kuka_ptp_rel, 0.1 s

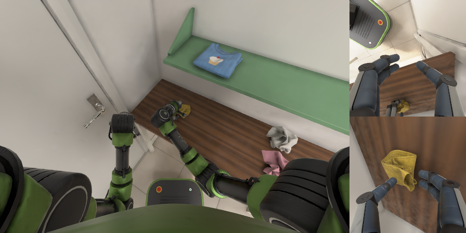R joints -41 11 101 -64 -82 -117, 559 -19 848, 42 -25 -87, -75 44 -48, 45, tips 0 -32 146, 12 31 147, -12 31 147. L joints -6 -10 140 -22 -92 -148, 412 227 877, 7 -4 -100, 83 55 4, 34, tips 0 26 145, 12 -25 146, -12 -25 146. Torso joints 540. Base. Camera 101 1 1531, 52 0 -85, 0 -100 0

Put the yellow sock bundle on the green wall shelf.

R: PTP_REL {A1 0.14, A2 -0.01, A3 -0.36, A4 -0.01, A5 0.27, A6 0.29}
R: GRIP(45.7)
L: GRIP(34.0)
